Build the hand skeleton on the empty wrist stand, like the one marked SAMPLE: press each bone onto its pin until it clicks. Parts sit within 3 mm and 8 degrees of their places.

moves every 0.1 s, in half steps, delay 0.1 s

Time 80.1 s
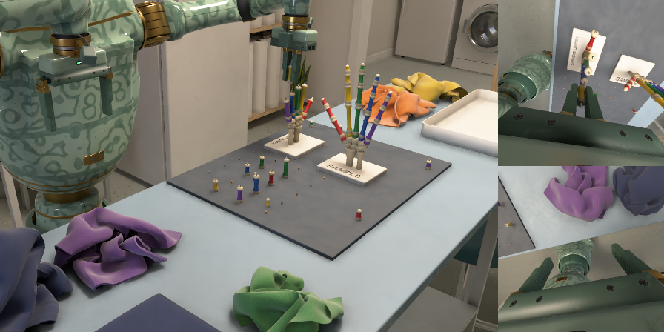C525 R421592489500600500435500424110e363545445 L529596594492599490576500435014e494563657

L554490544495500505500
L538504526
L520506514
hold
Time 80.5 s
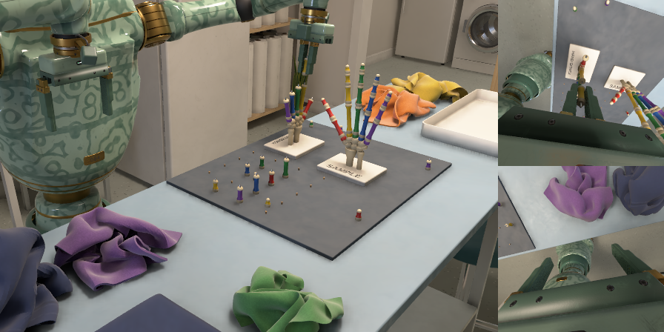C525 R421592489500600500435500424110e363545445 L536596599490599488576500435014e494563658

hold
hold
hold
L500508498502500502500
L499516496501498504500
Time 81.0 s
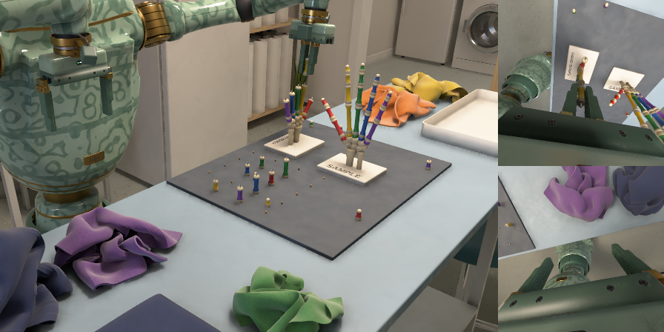C525 R421592489500600500435500424110e363545445 L536597599490599489576500435014e494563657

L497520495501498504500
L496518497
L496518497
L496518499
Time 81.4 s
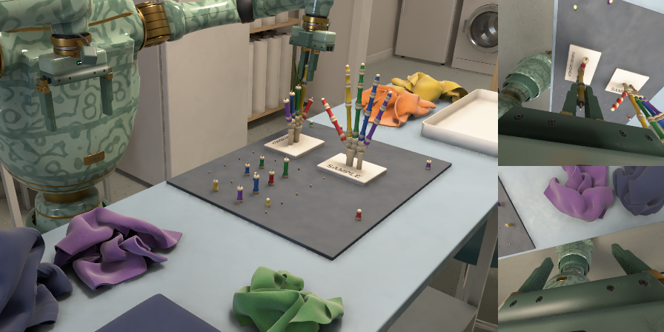C525 R421592489500600500435500424110e363545445 L535602598488599489577502436014e494564657

L498510500
hold
hold
L500500500
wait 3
